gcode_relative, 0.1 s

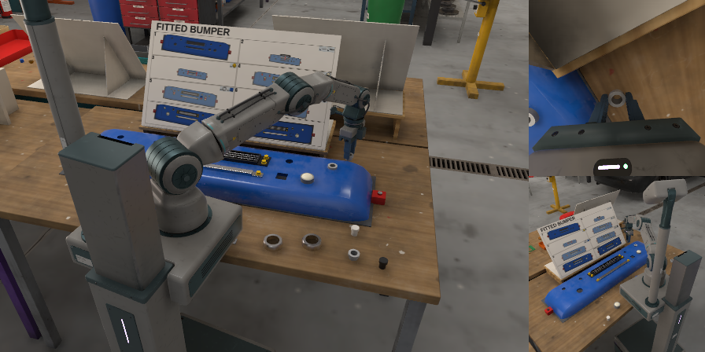R 701 -294 49, 1 0 -100, 98 -18 1, 31. Base. Camera -656 -560 890, 75 33 -57, 41 -91 0

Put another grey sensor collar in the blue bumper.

G91 G1 X-13.4 Y1.8 Z16.5 A0.0 B0.0 C0.0 S0.0
